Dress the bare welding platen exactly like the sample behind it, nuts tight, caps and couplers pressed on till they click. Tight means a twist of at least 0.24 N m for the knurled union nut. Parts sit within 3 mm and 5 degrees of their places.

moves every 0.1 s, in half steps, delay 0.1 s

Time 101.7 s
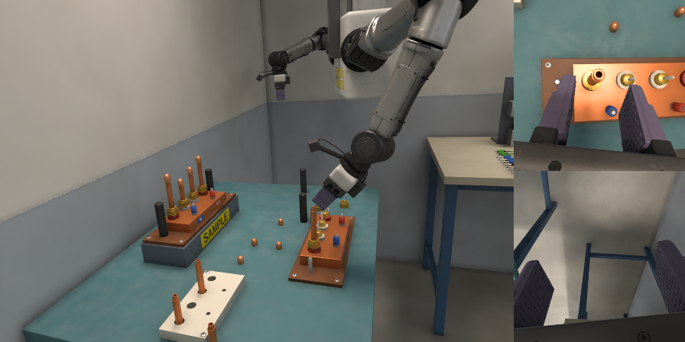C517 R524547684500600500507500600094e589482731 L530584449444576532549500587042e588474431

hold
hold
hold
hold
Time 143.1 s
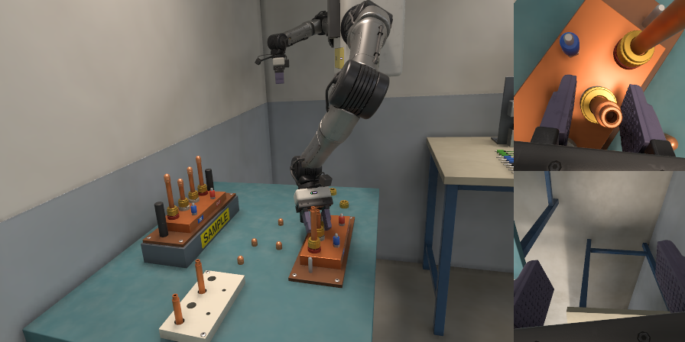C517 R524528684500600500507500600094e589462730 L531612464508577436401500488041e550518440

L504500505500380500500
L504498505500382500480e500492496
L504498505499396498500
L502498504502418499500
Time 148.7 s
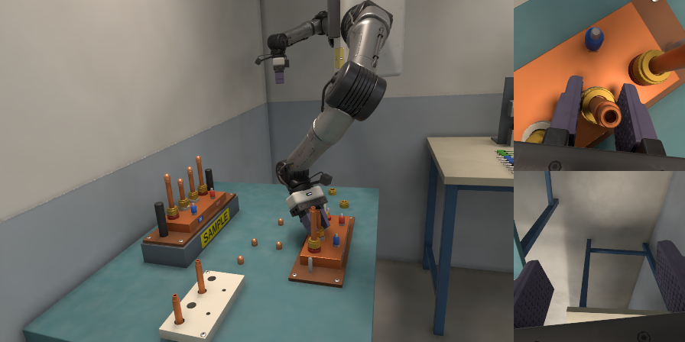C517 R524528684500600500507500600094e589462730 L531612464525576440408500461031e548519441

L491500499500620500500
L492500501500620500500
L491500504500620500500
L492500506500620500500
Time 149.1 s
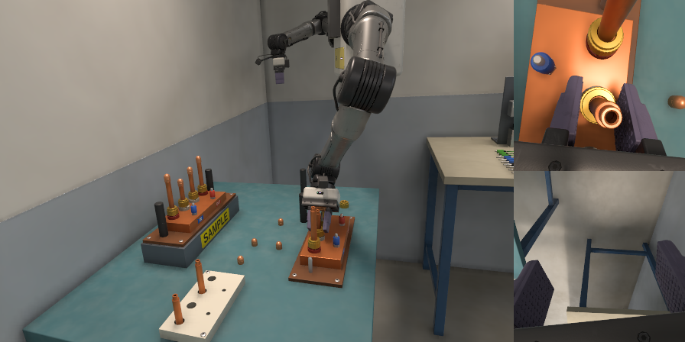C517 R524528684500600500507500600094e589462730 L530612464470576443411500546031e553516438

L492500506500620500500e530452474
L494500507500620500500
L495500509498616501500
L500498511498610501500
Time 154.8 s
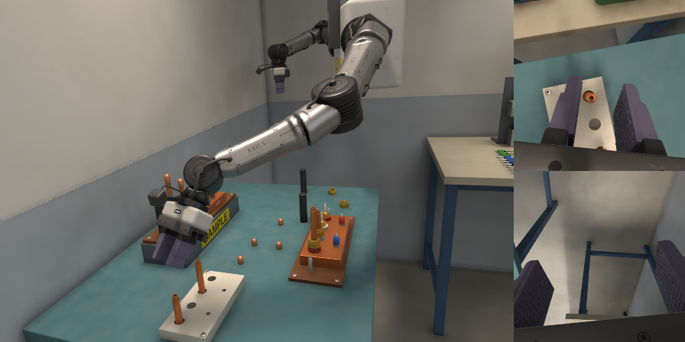C517 R524540684500600500507500600094e589473731 L447590398459577451423500564032e539526444

R500540500e502540499 L499538498e499540498
R500542500e500542500 L500542500e500544500
R500538500e502540499 L500538500e500540500
R500524500e504530498 L500526500e502532495
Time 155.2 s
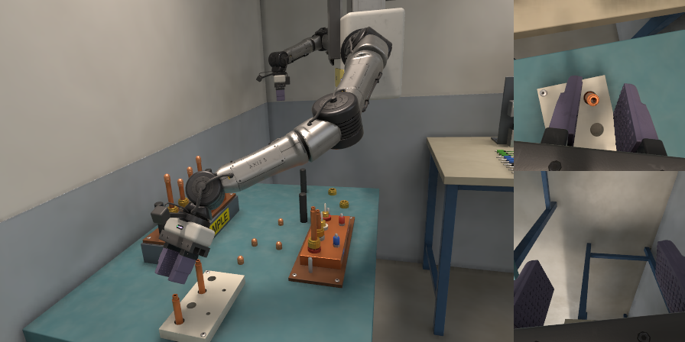C517 R524548684500600500507500600094e589481731 L447598398459577451423500564032e539534444

hold
hold
R500500500
hold
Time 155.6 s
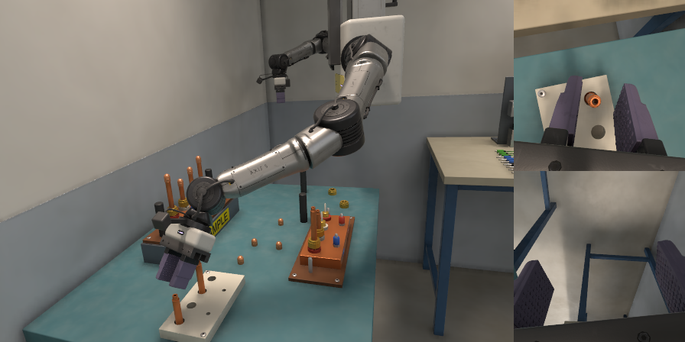C517 R524550684500600500507500600094e589485730 L447600397459576451423500564032e540538443

hold
L503520501
L503538501499498498500
L501556502
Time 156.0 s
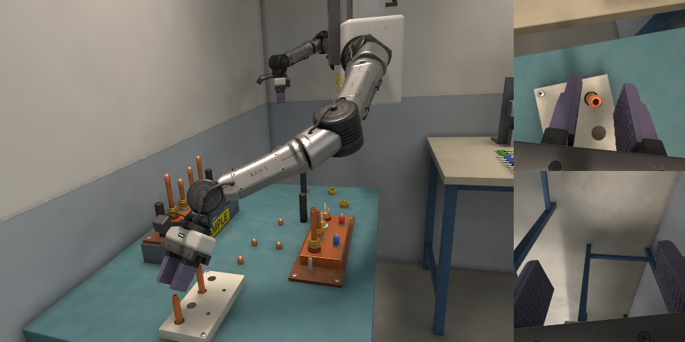C517 R524551684500600500507500600094e589485730 L447603397459577451423500564032e540539444

L500558500
L502552499
L502538499498500501468
L500522500
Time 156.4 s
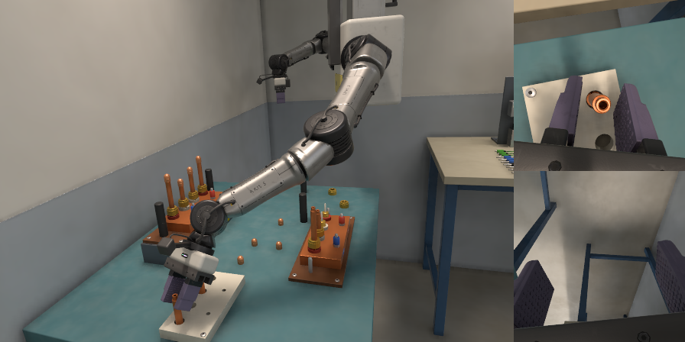C517 R524550684500600500507500600094e589485730 L447614398460577450423500563032e535545449

hold
hold
hold
hold
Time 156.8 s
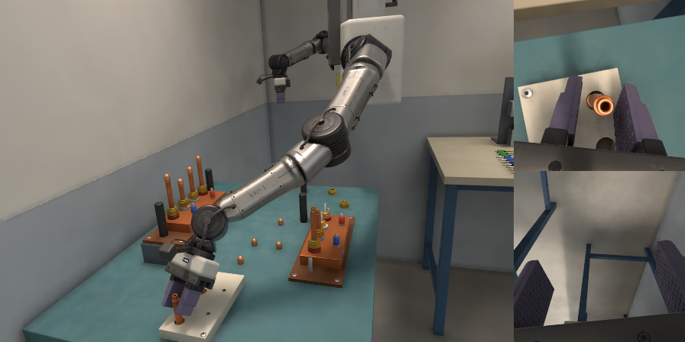C517 R524551684500600500507500600094e589485730 L447615398459576450423500563029e534546451

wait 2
L500500500
hold
L500496500
L500478500
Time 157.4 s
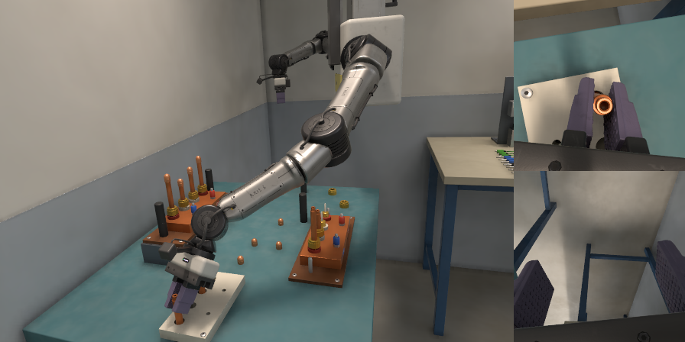C517 R524551684500600500507500600094e589485730 L447615398459576450423500563013e534546451

L503458503500498500500
L524442520502488499500
L550438542502478499500
L577448563500460500500
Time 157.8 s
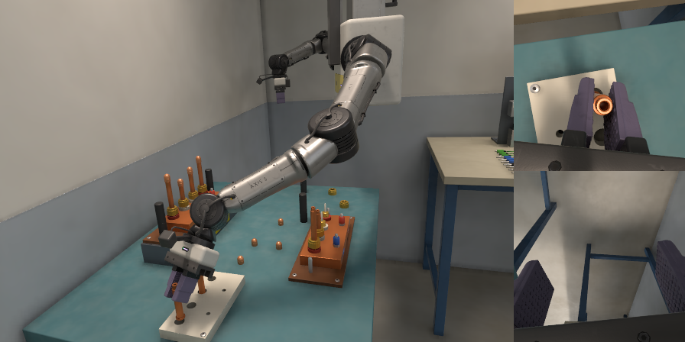C517 R524550684500600500507500600094e589485730 L449608399461576449420500560013e540542445

L594462578500444500500
L602470587500436500500
L605472588502434499500
L607472587501432497500
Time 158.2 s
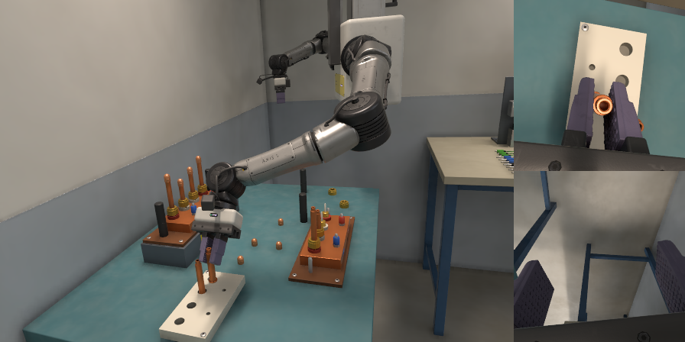C517 R524550684500600500507500600094e589485730 L467599415481576438404500529013e552534437

L607470589499432498500
L606472592499432498500
L606472592502432499500
L606472592501432497500
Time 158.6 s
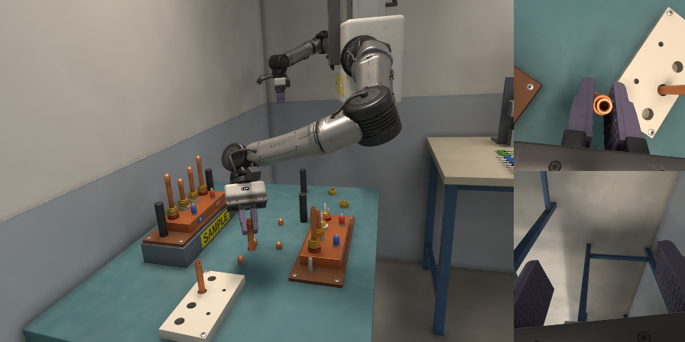C517 R524551684500600500507500600094e589485730 L489592435512576436402499482013e556532435

L605470594499432498500e502486495
L604472597499432498500e493460490
L603470595502430499500e495452489
L603472595502430499500
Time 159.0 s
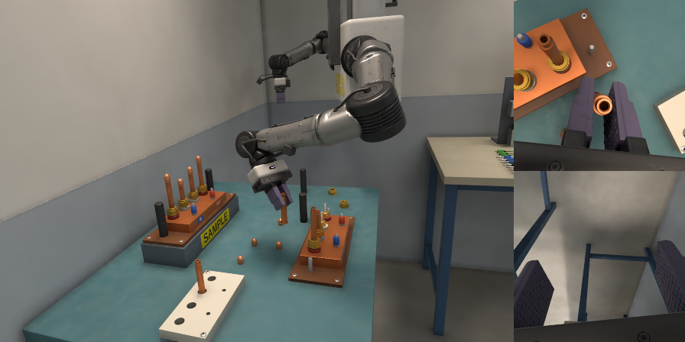C517 R524551684500600500507500600094e589485730 L508587452536576447418499443013e557528434

L602478596501434497500
L589498586501446497500
L571518570501460497500
L546530546502474499500
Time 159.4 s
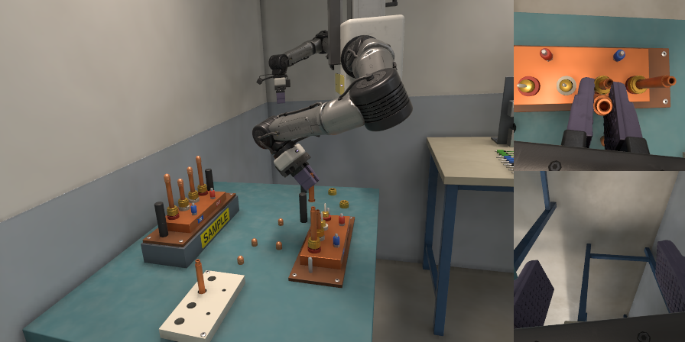C517 R524551684500600500507500600094e589485730 L531583474557576471456499410013e559523432

L523532523502486499500
L505522507
L500510500
L500502500
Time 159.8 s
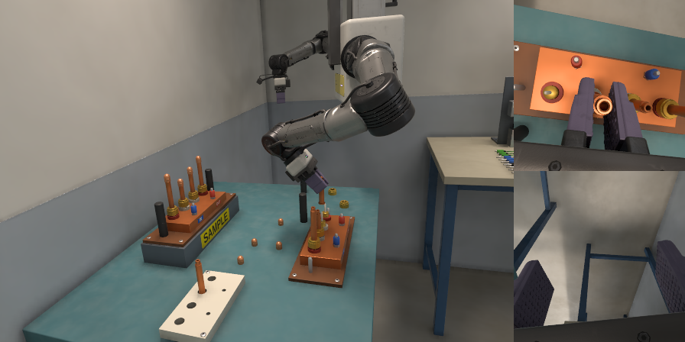C517 R524551684500600500507500600094e589485730 L537588481561576478467500406013e560526432

hold
hold
L498512501
L497526499
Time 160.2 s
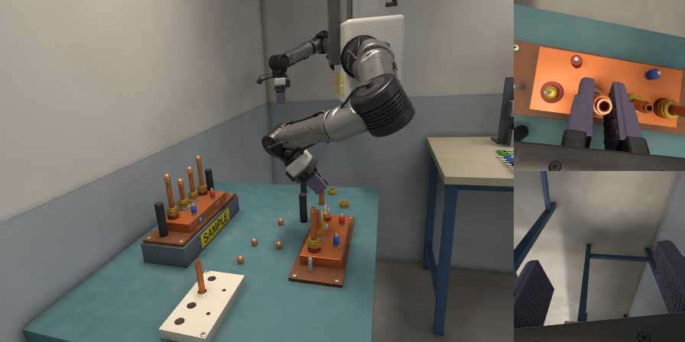C517 R524551684500600500507500600094e589485730 L537589481561576479467500406013e560526432

L499530498
L500526500
L500528500
L500534500
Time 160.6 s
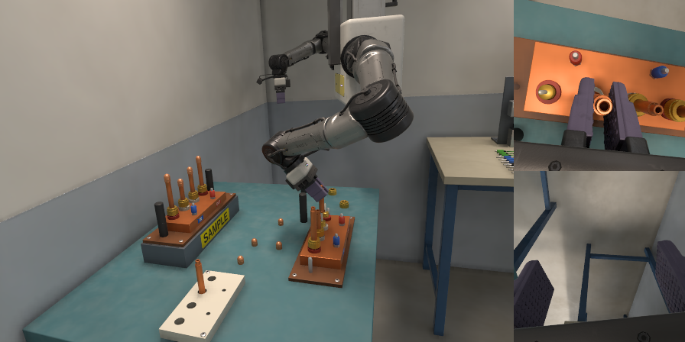C517 R524551684500600500507500600094e589485730 L537594480561576479467500406013e559529433

L500534500
L500528500
L500516500
L500506500
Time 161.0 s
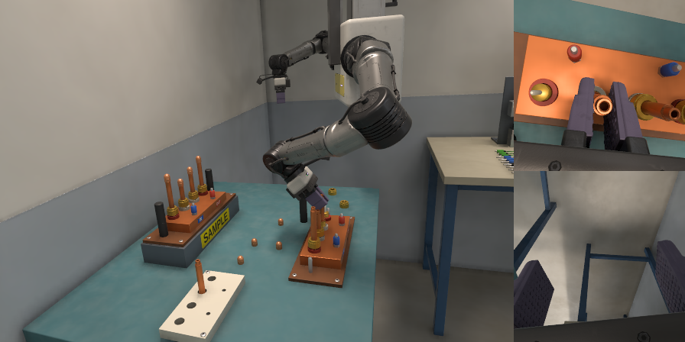C517 R524551684500600500507500600094e589485730 L537601480561576479467500406013e559533435

L500504500500500500500
hold
L500504500500500500514
L500504500500500500511
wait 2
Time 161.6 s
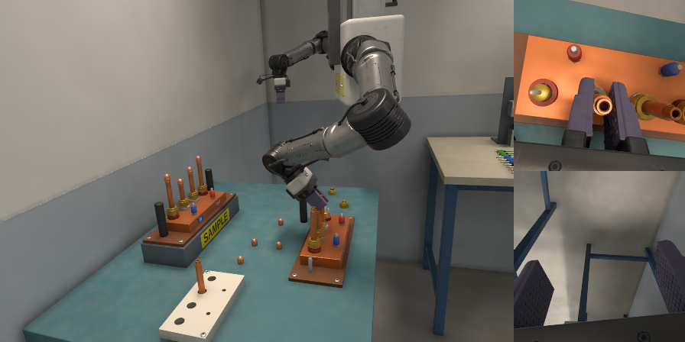C517 R524551684500600500507500600094e589485730 L537601480562576479467500406014e559534435

hold
hold
L500498500
L500482500
L500462500
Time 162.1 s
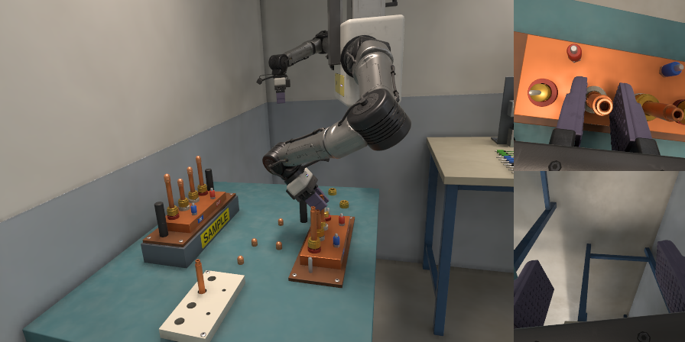C517 R524551684500600500507500600094e589485730 L537602480562576479467500406024e559534435

L500444500
L500432500
L500438500
L500456500500500500500
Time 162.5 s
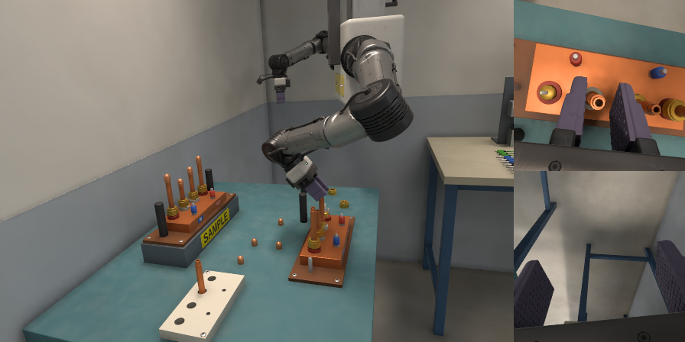C517 R524551684500600500507500600094e589485730 L537591480561576479467500406024e559528433

L501478502
hold
L500500500
hold
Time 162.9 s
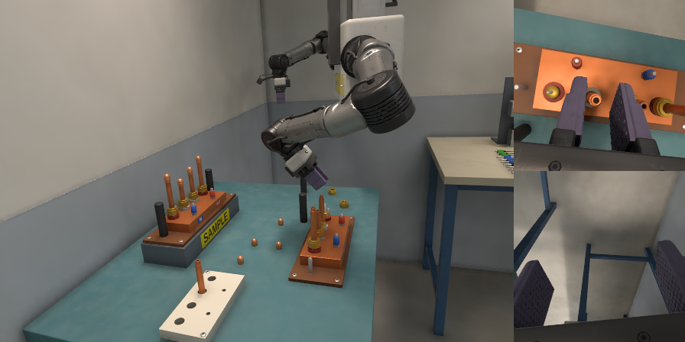C517 R524551684500600500507500600094e589485730 L537585481561576478467500406024e560525432

hold
B497501508
B491502524
B484504542
L506500498 B478507555
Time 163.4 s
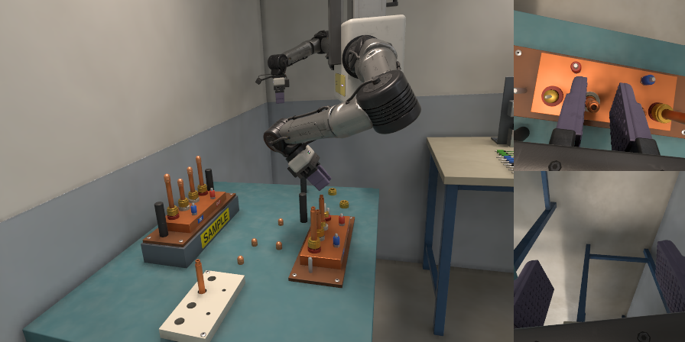C517 R523550683500600500506500600094e586485730 L539585480562576480468500405024e565525431

B476509561
B477509559
B482508549
B488506534
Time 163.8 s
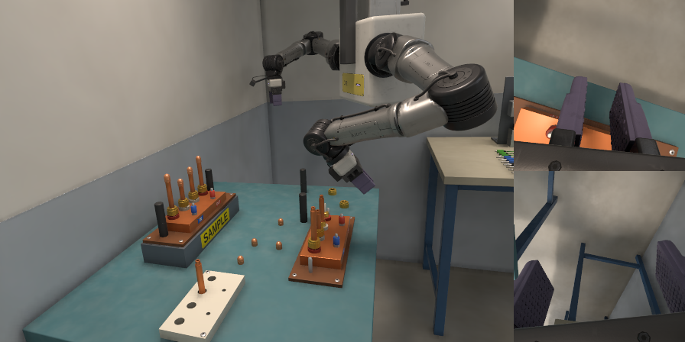C517 R516551665500600500488500599094e570485723 L568585467564576491486500401024e600525424

B495502515
hold
hold
hold
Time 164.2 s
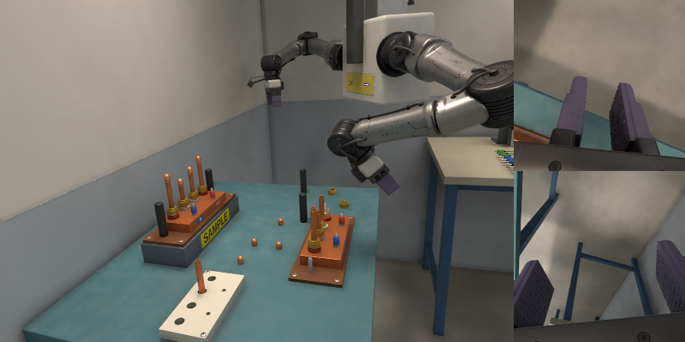C517 R514551658500600500482500598094e565485719 L579585464565576495492500400024e613524423

hold
hold
hold
hold
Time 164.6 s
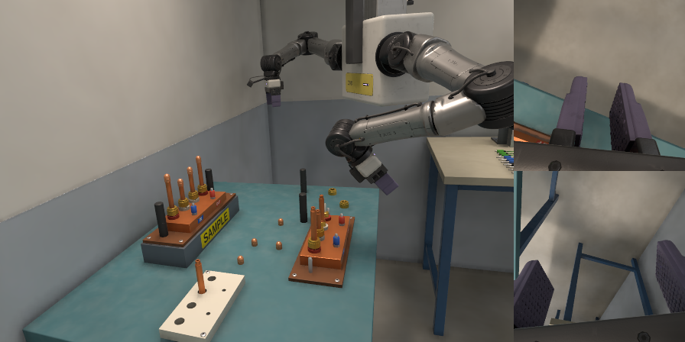C517 R514551658500600500482500598094e565485719 L578585465565576495492500400024e612525423

hold
L499488513500500500525
L496480532
L491496565500502500500e466548512
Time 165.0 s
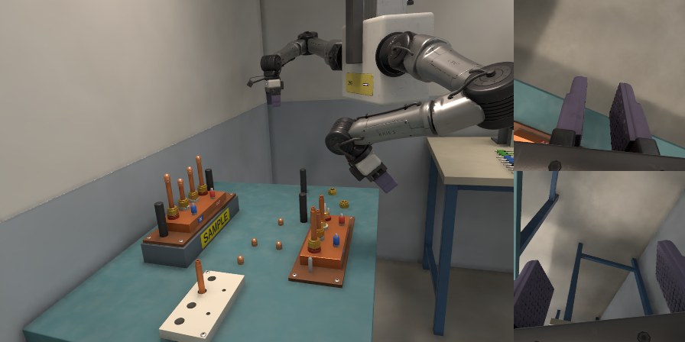C517 R514551658500600500482500598094e565485719 L578583466565576495492500400024e612525423

L486520595e438572524
L484536615500504500500e415580534
L482542621500504500500e398570541
L482544623501504502500e387560550
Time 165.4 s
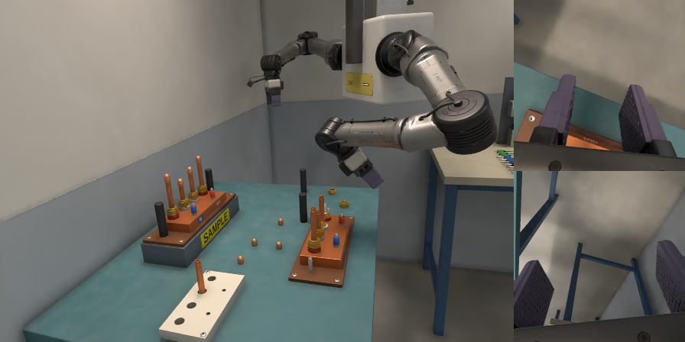C517 R514551658500600500482500598094e565485719 L574588487565576493490500401047e600538428

L482544623501504502500e379548558
L482546623500504500500e374540571
L484546620500504500500e389544582
L482552616e417558592
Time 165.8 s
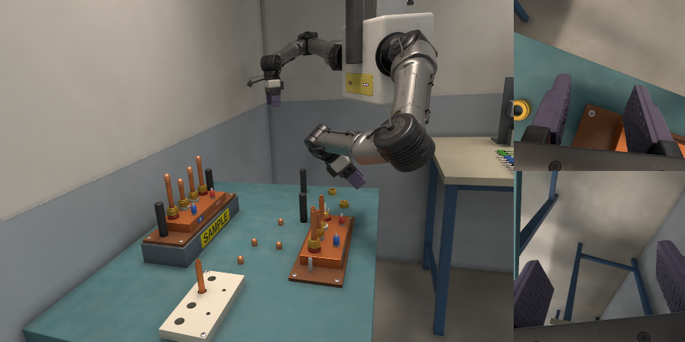C517 R514550658500600500482500598094e565485719 L570597512564576490486499401049e575549440

L486558610503502501500
L490562589503502501500
L492562562503502501500
L496554532
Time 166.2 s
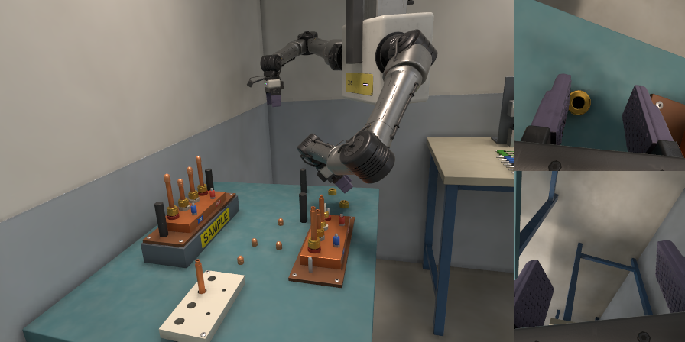C517 R514550658500600500482500598094e565485719 L567610533564576489484500401049e560561458

L499538513
L499520503
hold
hold
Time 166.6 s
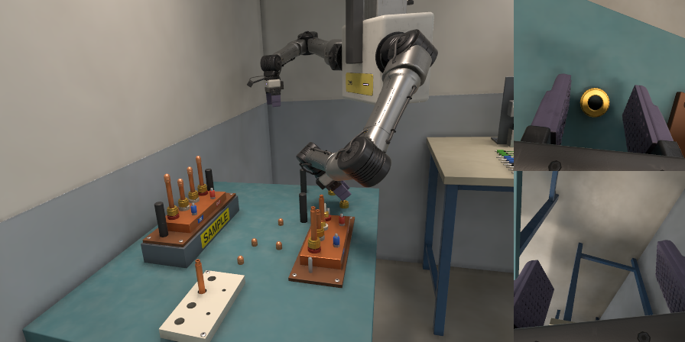C517 R514551658500600500482500598094e565485719 L567616536564576490484500401049e560566464

hold
L500518500
L498536501
L501542502
L501534502500500500460
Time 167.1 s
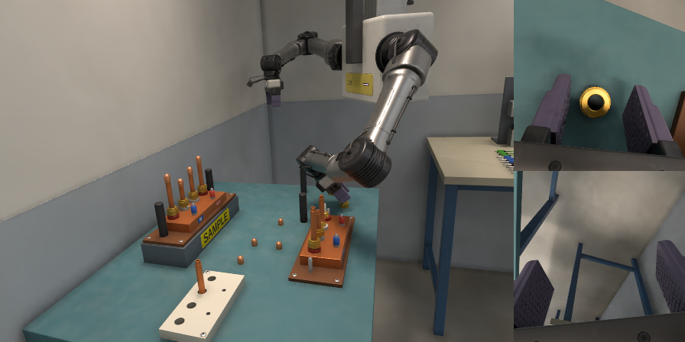C517 R514551658500600500482500598094e565485719 L566620536564577490484500401049e561567464

L500520500498500501460
L499508498500500500460
L499502498500500500500
L500500500500500500460
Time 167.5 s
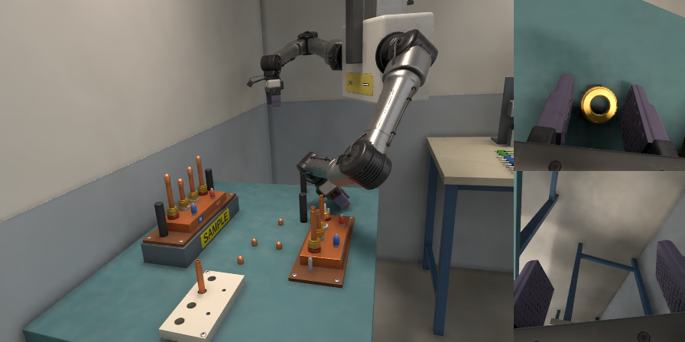C517 R514551658500600500482500598094e565485719 L566625536564576490484500401040e561568466

hold
L500496500
L499478498
L495458493
